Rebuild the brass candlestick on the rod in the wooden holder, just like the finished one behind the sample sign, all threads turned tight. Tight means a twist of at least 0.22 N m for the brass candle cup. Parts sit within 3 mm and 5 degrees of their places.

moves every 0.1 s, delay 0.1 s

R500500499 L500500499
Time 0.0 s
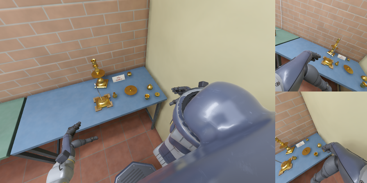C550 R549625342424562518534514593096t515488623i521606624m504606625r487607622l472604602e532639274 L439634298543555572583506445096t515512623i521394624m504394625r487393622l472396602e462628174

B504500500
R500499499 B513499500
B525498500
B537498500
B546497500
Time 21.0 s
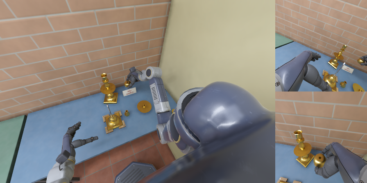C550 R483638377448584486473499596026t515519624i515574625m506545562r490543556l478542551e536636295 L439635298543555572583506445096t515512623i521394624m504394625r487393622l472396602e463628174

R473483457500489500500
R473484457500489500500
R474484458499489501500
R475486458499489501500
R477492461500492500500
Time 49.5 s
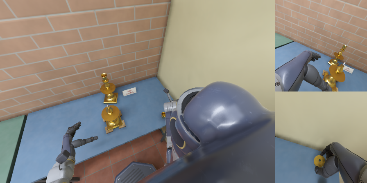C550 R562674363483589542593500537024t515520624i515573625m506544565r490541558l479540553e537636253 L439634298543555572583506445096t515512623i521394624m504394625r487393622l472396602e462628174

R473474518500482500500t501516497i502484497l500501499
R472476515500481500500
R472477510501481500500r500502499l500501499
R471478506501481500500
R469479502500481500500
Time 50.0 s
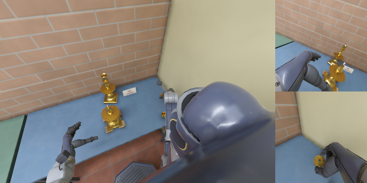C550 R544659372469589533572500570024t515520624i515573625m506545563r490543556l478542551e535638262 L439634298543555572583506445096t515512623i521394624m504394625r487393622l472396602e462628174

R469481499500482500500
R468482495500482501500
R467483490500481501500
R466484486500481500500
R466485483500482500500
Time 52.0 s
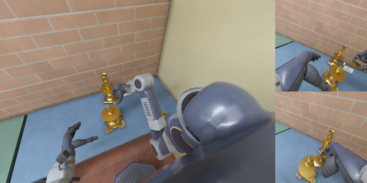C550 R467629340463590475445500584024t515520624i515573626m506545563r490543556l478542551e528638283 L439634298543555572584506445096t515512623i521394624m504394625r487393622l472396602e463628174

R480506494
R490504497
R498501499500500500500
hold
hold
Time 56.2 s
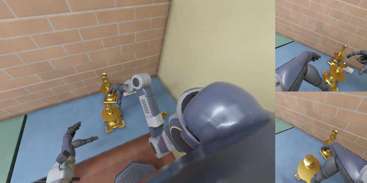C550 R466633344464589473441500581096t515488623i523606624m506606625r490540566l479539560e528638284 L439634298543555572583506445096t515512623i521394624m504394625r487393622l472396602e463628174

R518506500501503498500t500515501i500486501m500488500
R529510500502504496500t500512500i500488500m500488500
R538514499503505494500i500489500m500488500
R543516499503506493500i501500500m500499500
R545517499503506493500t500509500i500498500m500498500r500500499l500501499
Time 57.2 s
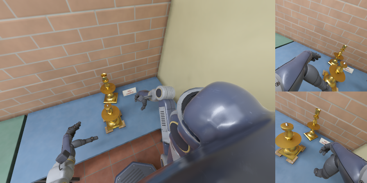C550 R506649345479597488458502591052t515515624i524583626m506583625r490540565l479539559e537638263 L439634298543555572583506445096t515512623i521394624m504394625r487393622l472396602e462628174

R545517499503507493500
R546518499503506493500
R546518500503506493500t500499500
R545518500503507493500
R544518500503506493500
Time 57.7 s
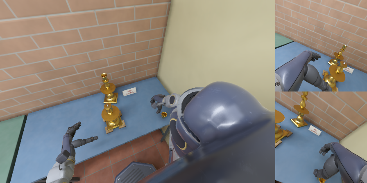C550 R532659345491599496471502596057t515511624i524583626m506583625r490540566l479539560e537636253 L439634298543555572583506445096t515512623i521394624m504394625r487393622l472396602e462628174

R539521499503505493500
R532523499503505494500
R519520499
R507516499
R502509500
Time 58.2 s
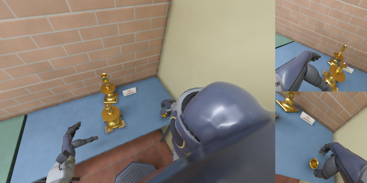C550 R549671345500600500478500598057t515511624i524583626m506583625r490540566l479539560e536634248 L439634298543555572583506445096t515512623i521394624m504394625r487393622l472396602e462628174

hold
hold
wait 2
R500509499500501500500t500503500i500497500m500497500
R500519500t500504500i500498500m500498500r500500499
R500525499t500503500i500497500m500497500r500501500
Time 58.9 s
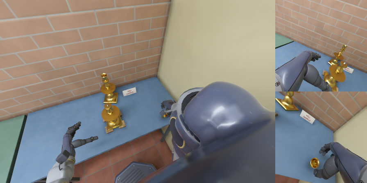C550 R549674345500600500479500598056t515511624i524582626m506582625r490540566l479539560e536634247 L439634298543555572583506445096t515512623i521394624m504394625r487393622l472396602e462628174

R500526499t500505500i500497500m500497500r500500499
R500521499t499500500i500499500m500499500r499500500
R500513500r499500500
R500506500t500498500
hold
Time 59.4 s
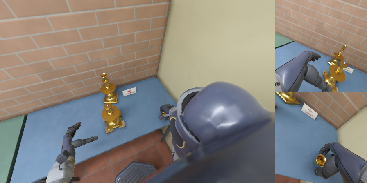C550 R549686345500600500479500598049t515515624i524579626m506579625r490540566l479539560e537633246 L439634298543555572583506445096t515512623i521394624m504394625r487393622l472396602e462628174

R500500499r501500500
hold
Rt500504500i500496500m500496500
Rt500505500i500495500m500495500
Rt500505500i500494500m500495500
Rt500505500i500494500m500495500
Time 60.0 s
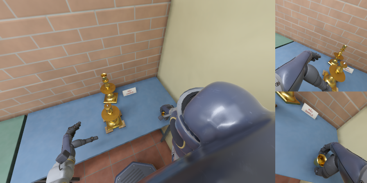C550 R549686345500600500479500598043t515517625i524575626m506576625r491540566l479540560e537633246 L439634298543555572583506445096t515512623i521394624m504394625r487393622l472396602e462628174

Rt500504500i500494500m500495500
Rt500504500i500494500m500495500
Rt500504500i500494500m500495500
Rt500505500i500494500m500495500
Rt499500500i500499500m500495500
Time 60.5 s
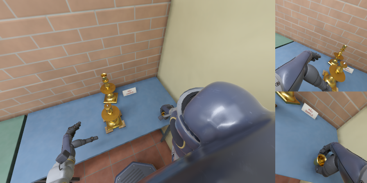C550 R549686345500600500479500598029t515523625i524567626m506568626r491540566l479540560e537633246 L439634298543555572583506445096t515512623i521394624m504394625r487393622l472396602e462628174

Rt500503499i499497499m500499499
Rt501509498i499495498m500497498r500500498l500500499
Rt501513497i499494498m500497498r500500497l500500497
R500498499m500496499
R500490499t501511498r500500497l501500497
R497480500500498500500i499494499r500500497l501500498
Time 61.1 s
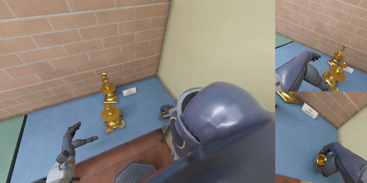C550 R549686345500600500479500598028t515524624i524566625m506567625r491540563l479540557e537633246 L439634298543555572583506445096t515512623i521394624m504394625r487393622l472396602e462628174

R488473499500493500500l500500498
R477470497500488500500t501511498i499493499r499500497l500500498
R471473496500485500500t501512497i499492498m500494498l500500498
R468476496500483500500t501514497r500501497l500501498
R467477497500482500500i499491498l500501498
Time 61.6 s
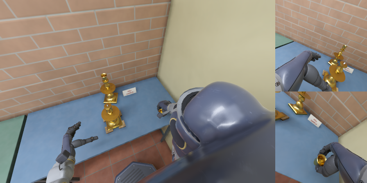C550 R540673344500600500463500593028t515524624i524566626m506567625r490540559l479540554e538633247 L439634298543555572583506445096t515512623i521394624m504394625r487393622l472396602e462628174

R467477497500482500500m500494498r500501498l500501498
R467477497500483500500r499501499
R467478496499483500500r499501499l500501499
R467478496499483501500
R467477496500482501500
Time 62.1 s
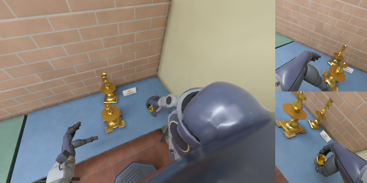C550 R522660343501600500435501576027t515524624i524566626m506567625r490541557l478541551e539636253 L439634298543555572583506445096t515512623i521394624m504394625r487393622l472396602e462628174

R467477496500482500500t501515497r500502499
R467477497500483500500
R467477497500483500500
R467477496500482500500
R467478496499482501500
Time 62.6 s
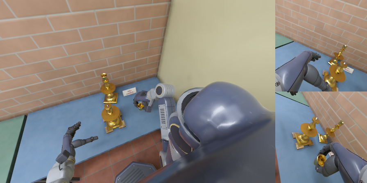C550 R503648341501600501413501550027t515524624i524566626m506567625r490543556l478542551e535638268 L439634298543555572584506445096t515512623i521394624m504394625r487393622l472396602e462628174

R468478496499483501500
R468477496500483500500
R467477496500483500500
R467477496500483501500
R467477496500483501500
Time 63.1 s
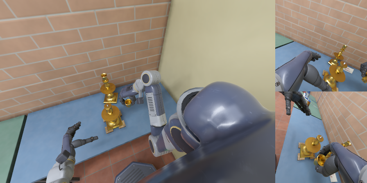C550 R485636339501600500402501518027t515524625i524566626m506567625r490543556l478542551e525637286 L439634298543555572584506445096t515512623i521394624m504394625r487393622l472396602e463628174

R467477496500482501500e487488535
R467478496500483500500e496486537
R466486496500486500500e494487528
R464494496500490501500
R471501496500494501500
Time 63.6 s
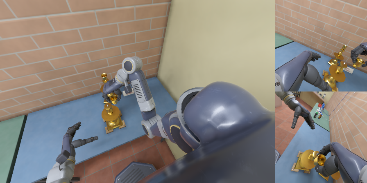C550 R466625338501600500401501486027t515524625i524566626m506567625r490543556l478542551e519631304 L439635298543555572584506445096t515512623i521394624m504394625r487393622l472396602e463628174

R481504497500496501500
R491503498500486500500
R498500499500474500500e498490519
R500499500500465501500e506484531
R501499500500459501500e515477541
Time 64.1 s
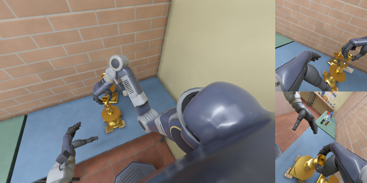C550 R456626337501600500408501461027t515524625i524566626m506567625r490543556l478542551e515627310 L440634298543555572583506445096t515512623i521394624m504394625r487393622l472396602e463628174

R502499499500457500500e517468546
R502499499499460500500t502514496i498491497e514465542
R502499500499476500500
R501499499500492500500e502492509
hold
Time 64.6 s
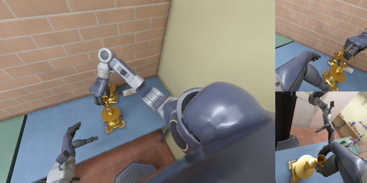C550 R457626337501600500454500411027t515524624i524566626m506567625r490543556l478542551e521613329 L440635298543555572583506445096t515512623i521394624m504394625r487393622l472396602e463628173

R501499499
hold
Re508493507
R500499499e516485514
Re519481517
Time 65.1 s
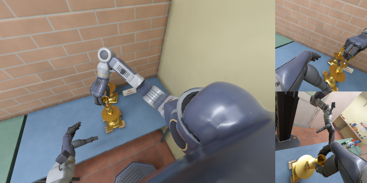C550 R457626337501600500455501411027t515524624i524566626m506567625r490543556l478542551e523611331 L440634298543555572583506445096t515512623i521394624m504394625r487393622l472396602e463628174

Re518479517
Re517477516
Re516475515
Re515473515
Re513471514
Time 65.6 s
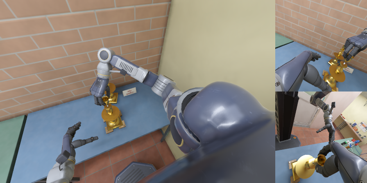C550 R457626337501600501455501411027t515524624i524566626m506567625r490543556l478542551e533599340 L440635298543555572583506445096t515512623i521394624m504394625r487393622l472396602e463628174

Re511470512
Re509468511
Re507466510
Re505471507
hold
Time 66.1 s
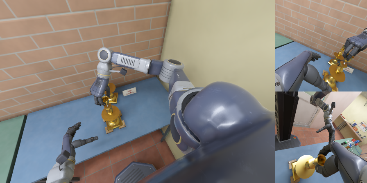C550 R457626337501600500455501411027t516524624i524566626m506567625r490543556l478542551e539581347 L440634298543555572583506445096t515512623i521394624m504394625r487393622l472396602e463628174

hold
hold
R501502498
R501505497
R501505497
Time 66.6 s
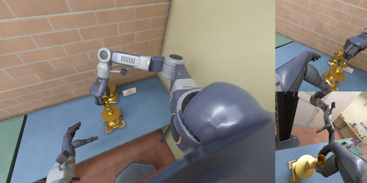C550 R457627337501600500455500411027t516524624i524566626m506567625r490543556l478542551e540578347 L440634298543555572583506445096t515512623i521394624m504394625r487393622l472396602e463628174

R501504498
R501504499
R500504499
hold
hold
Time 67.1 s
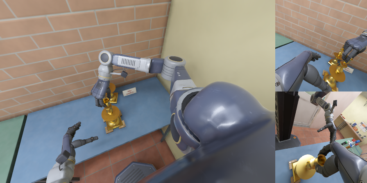C550 R457630336501600500455500411027t516524624i524566626m506567625r490543556l478542551e540580347 L440634298543555572583506445096t515512623i521394624m504394625r487393622l472396602e463628174

hold
hold
Rt500515497i499492498
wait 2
R500500498500503500500t500517496i499491497m500493497e503499500
R500501498500507501500e506499500
R500501499500512501500
R500500499500518500500
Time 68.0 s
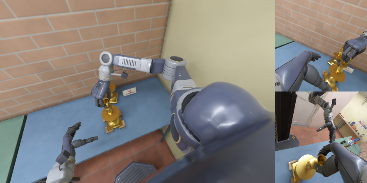C550 R457630336500600500451500413027t515524624i524565625m506566625r490543556l478542551e541580347 L439634298543555572583506445096t515512623i521394624m504394625r487393622l472396602e463628174

R500501499500533499500e528501495
R500501499500546500500
R500500499500547501500e533490494
R500501499500543500500t503518496
R500501499500540500500e515490497
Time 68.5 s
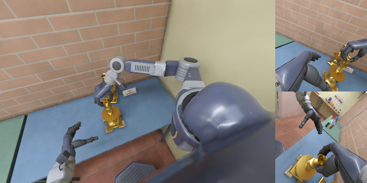C550 R456630336500600500405500469027t514524624i524565625m506567625r490543556l478542551e558576344 L439634298543555571583506445096t515512623i521394624m504394625r487393622l472396602e462628174

R500501499500539500500
R501501498500537500500
R501501498500537500500
R500501498500540499500
R500501498500544499500
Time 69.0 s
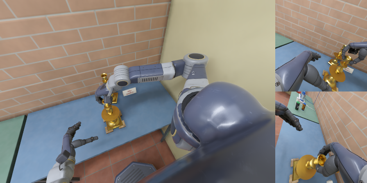C550 R457630336500600499405500532027t514525624i524566625m506567625r490543556l478542551e559576344 L439635298543555572583506445096t515512623i521394624m504394625r487393622l472396602e463628174

R500501498501548500500t505517496i498490498
R500501498501552500500e446518504
R500501498500555499500
R500501498500555498500e436506498
R501501497500555498500e440484499
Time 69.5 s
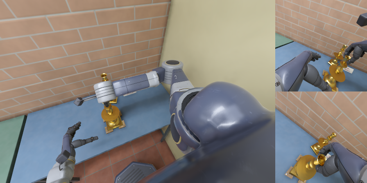C550 R456630337499600499469500595027t515525624i524566626m506567625r490543556l478542551e535586346 L439634298543555572583506445096t515512623i521394624m504394625r487393622l472396602e462628174

R500501497500555498500e445469498
R500501497500555498500e451458496
R500501497500553499500e459458493
R500500497500536499500e474475493
R500500497499515499500
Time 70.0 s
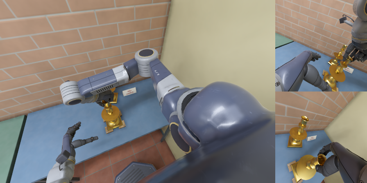C550 R457630337499600501566500575027t515525624i524566626m506567625r490543556l478542551e509569344 L439634298543555572584506445096t515512623i521394624m504394625r487393622l472396602e463628174

hold
hold
R500501497499497500500t502510498i499493498m500495499e499494500
R499501497499493500500t500502500i500499500m500499500e499489500
R499500498499488499500t499499500i500501500m500501500e500485500
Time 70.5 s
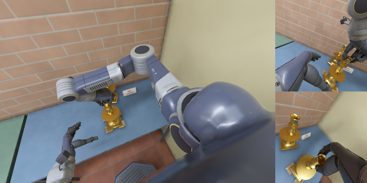C550 R457630337499600501574500567027t516525624i524567626m506568625r490543556l478542551e507566344 L439634298543555572583506445096t515512623i521394624m504394625r487393622l472396602e463628174

R499501498499481499500t499497500i500502500m500502500e504477501
R500501499499466500500t499496500i500503500m500503500e513472503
R500499499500452500500t500495500i499506500m500504500r500499501l500499501
R502499499500447499500t500497500m500504500r500500503l500500503
R502499499500446500500t500499500i499502499m500502500r500499505l500499504
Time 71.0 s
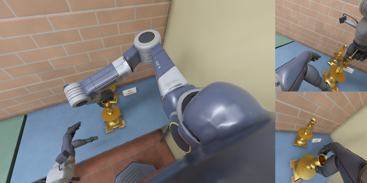C550 R457630337500600500530500595036t515521625i525572626m506572625r490543556l478542551e513554345 L440634298543555572583506445096t515512623i521394624m504394625r487393622l472396602e463628174

R502499499500446501500m500499500r500497505l501497504e552485506
R501499499500447500500m500499500r500498505l501498505
R501499499500452500500r500499504e548486498
R501499500500457501500r500501503
R500500500500462501500r500500502l500500502e537499496
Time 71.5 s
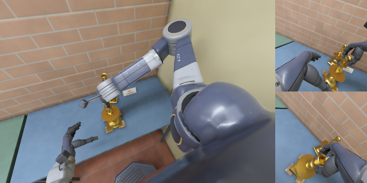C550 R456631336501600500436501577038t515520625i524574625m506573625r490540563l479539558e538547347 L439634298543555572583506445096t515512623i521394624m504394625r487393622l472396602e463628174

R500499500499468500500e529505497
R500499500499472500500r500499501e520504497
R500499501500474501500e516507498
R500499500500474501500e514511499
R500499500500474500500
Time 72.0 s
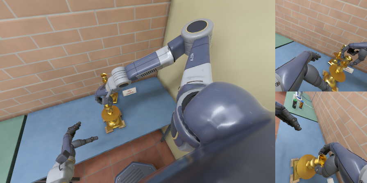C550 R457631336501600500402501521038t515520625i524574625m506573625r490540566l478539560e553549345 L439634298543555572583506445096t515512623i521394624m504394625r487393622l472396602e463628174

R500500500501474500500e510529502
R500499499500473501500e511548502
R500500499500471500500e505555500 Le499502501
R500500499500463500500e492560499
R500499498500455500500e478551500
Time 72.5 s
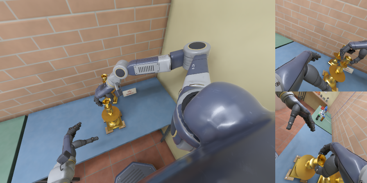C550 R456631337500600500403500475038t515520625i524574625m506573625r490540566l478539560e557567345 L439635298543555572583506445096t515512623i521394624m504394625r487393622l472396602e462628174

R500499498500450500500
R500500498501448500500e454504507
R500499498501464500500
R500499499500486500500
hold
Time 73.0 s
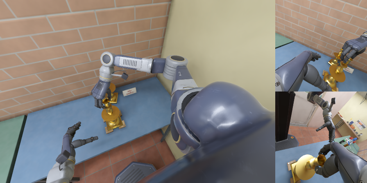C550 R457631336499600499453499412038t515520625i524574625m506573625r490540566l478539560e541579347 L440635298543555572584506445096t515512623i521394624m504394625r487393622l472396602e463628174

R501499499501500499500
hold
Rt500503500i500498500m500497500
R500500499500502500500t500511500i500489500m500489500
R500500499500506500500t500504500i500499500m500498500
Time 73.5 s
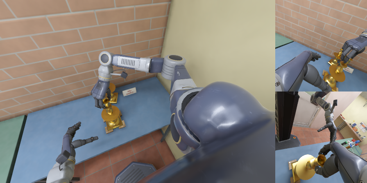C550 R457630336500600500455500411038t515520625i524573625m506573625r490540566l478539560e540579347 L440634298543555572583506445096t515512623i521394624m504394625r487393622l472396602e463628174

R500499499500511500500t500508498i500498499m500499498r500501498l501500498
R500500498500516500500t501514496i499498498m500498497r500500497
R501500498500530500500t501516496i499495499m500495498r500500497l501500497e528499496
R500499498501545500500t502517496i499493499m500494499r500500497l501500497
R500499497501546500500t503516496m500494499r500500497e534485495
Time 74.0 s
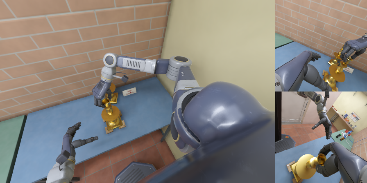C550 R457631337501600500430500428028t514525624i524569625m506568624r490540563l479539558e548579346 L440635298543555571583506445096t515512623i521394624m504394625r487393622l472396602e463628173

R500499497500541501500r500500497l501500498e522474498
R499500498500538501500t504516496m500494498r500500497l500500498
R499499498500535500500l500500498e504470501
R500499497500532500500r500501497l500500498 Le500498501
R499500497500531500500
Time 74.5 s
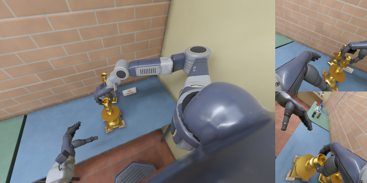C550 R457630337501600500400501497027t514525624i524568625m506567624r490540559l479539554e559566345 L439634298543555572583506445096t515512623i521394624m504394625r487393622l472396602e462628174

R499500497500533500500
R499500497500537500500t505517496r499501499l500501499
R499499497501541500500
R499499497501546500500e460518507
R498500498501551500500t505516496i499493498r500501499l500501499
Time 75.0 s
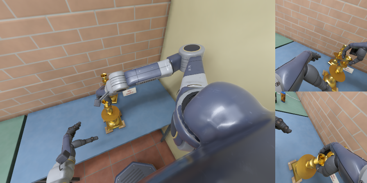C550 R457631337500600499420501560027t514526624i524568625m506568624r490541557l479540552e552568347 L439635298543555571583506445096t515512623i521394624m504394625r487393622l472396602e462628174

R498499498501554500500e439518502
R498499498500555499500e437514497
R498500498500555499500e439494495
R499500498501555499500e443475493
R499499499501555499500e450469490
